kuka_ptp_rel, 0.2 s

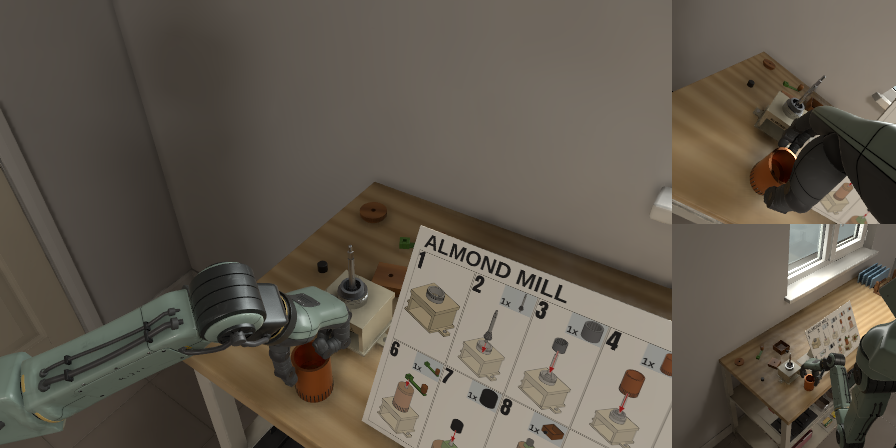R joints 48 -3 113 22 -81 -36, 438 -267 72, 0 0 -100, 98 -18 0, 63, tips 19 15 149, 31 98 150, 8 97 150, -13 48 79. Torso joints 752. Camera 24 -589 727, 66 42 -62, 49 -87 -6

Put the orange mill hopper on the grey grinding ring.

PTP_REL {A1 -0.09, A2 -0.07, A3 -0.17, A4 -0.03, A5 0.25, A6 -0.01}
GRIP(55.6)
SET_thumb({thumb_x 0.1, thumb_y 2.7, thumb_z 0.0})
SET_index({index_x 0.0, index_y -3.3, index_z 0.0})
SET_middle({middle_x 0.0, middle_y -4.1, middle_z 0.1})
